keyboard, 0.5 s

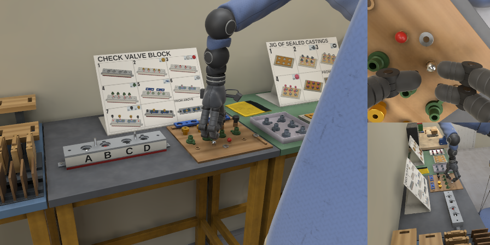R 103 472 1003, 1 100 0, -42 1 -91, 16, tips 0 -20 159, 15 19 160, -15 19 160. Camera 520, 0 39 92, 100 0 0

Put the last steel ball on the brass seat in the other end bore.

> f18 s1
